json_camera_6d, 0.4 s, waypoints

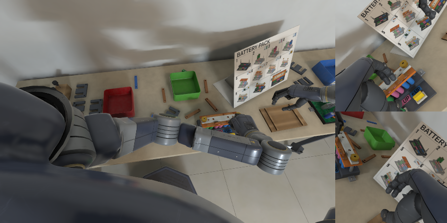R 506 -29 656, -17 48 86, -71 -66 23, 32, tips 15 23 124, 24 70 125, 6 70 125, -10 40 66, -22 40 59. L 291 73 609, 1 31 95, -4 95 -31, 39, tips 15 -20 124, 24 -74 126, 6 -73 126, -10 -40 62, -22 -39 57. Base. Head 22 62. Camera 1560, 0 -47 -88
{"right": {"position": [0.506, -0.029, 0.656], "rotation": [-0.681, 0.572, -0.457, -0.711, -0.665, 0.228], "gripper": 0.032, "thumb": [0.015, 0.023, 0.124], "index": [0.024, 0.070, 0.125], "middle": [0.006, 0.070, 0.125], "ring": [-0.010, 0.040, 0.066], "little": [-0.022, 0.040, 0.059]}, "left": {"position": [0.291, 0.073, 0.609], "rotation": [0.999, 0.039, -0.019, -0.043, 0.951, -0.307], "gripper": 0.039, "thumb": [0.015, -0.020, 0.124], "index": [0.024, -0.074, 0.126], "middle": [0.006, -0.073, 0.126], "ring": [-0.010, -0.040, 0.062], "little": [-0.022, -0.039, 0.057]}, "base": [0.000, 0.000, 0.000], "head": [0.380, 1.082]}

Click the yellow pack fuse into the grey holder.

{"right": {"position": [0.505, -0.029, 0.656], "rotation": [-0.681, 0.572, -0.457, -0.712, -0.664, 0.229], "gripper": 0.032, "thumb": [0.015, 0.023, 0.124], "index": [0.024, 0.070, 0.125], "middle": [0.006, 0.070, 0.125], "ring": [-0.010, 0.040, 0.066], "little": [-0.022, 0.040, 0.059]}, "left": {"position": [0.266, 0.048, 0.572], "rotation": [0.954, 0.265, -0.141, -0.299, 0.883, -0.361], "gripper": 0.040, "thumb": [0.015, -0.019, 0.124], "index": [0.024, -0.075, 0.125], "middle": [0.006, -0.074, 0.126], "ring": [-0.010, -0.040, 0.065], "little": [-0.021, -0.039, 0.059]}, "base": [0.000, 0.000, 0.000], "head": [0.381, 1.082]}
